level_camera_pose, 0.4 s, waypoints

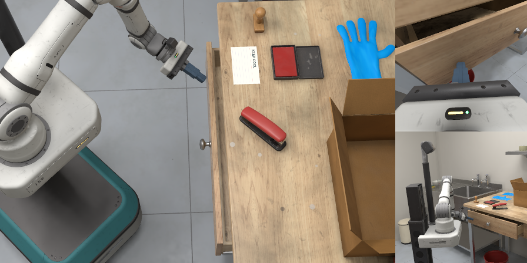R 18 1513 896, 80 42 -43, -47 1 -88, 0. Camera 1566, 0 90 43, 100 0 0
R504878474580542457453501412000

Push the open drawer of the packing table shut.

R525878475584531456454501411000
